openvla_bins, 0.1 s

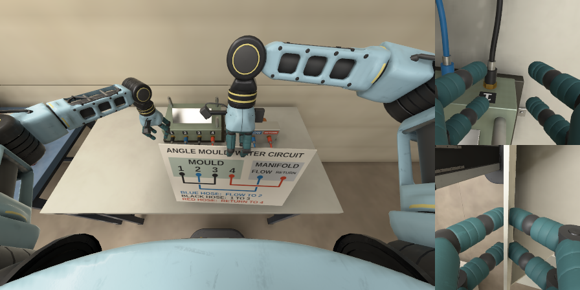R 50 17 398, -1 80 60, 1 -60 80, 0, tips 19 -6 129, 19 6 129, -19 6 130, -19 -6 130. L -259 -51 654, 0 56 83, -99 10 -6, 34, tips 19 25 131, 19 -25 131, -19 -25 131, -19 26 131. Base. Head 0 56. Camera 1527, 0 -56 -83

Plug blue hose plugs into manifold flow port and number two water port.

127 124 136 131 127 127 0 128 128 128 128 128 128 128 128 128 128 128 128 112 125 125 128 126 125 78 128 128 128 128 128 128 128 128 128 128 128 128 128 128 128 128 128
